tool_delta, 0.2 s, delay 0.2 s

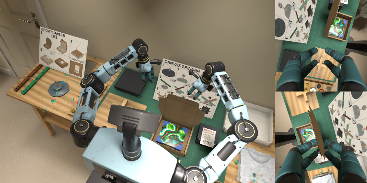R 305 938 742, -23 97 11, 63 6 77, 16, tips 19 -16 131, 19 16 131, -19 16 131, -19 -16 130. L 70 940 851, 24 96 -11, -16 -7 -98, 17, tips 19 16 131, 19 -16 131, -19 -17 131, -19 17 131. Base. Camera 1270, 0 78 63, 100 0 0

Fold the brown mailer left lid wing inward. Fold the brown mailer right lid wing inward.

R497501499500500500500i500500500m500500500r500500500 L502501500500500500499i500500500m500500500r500500501 B485418508
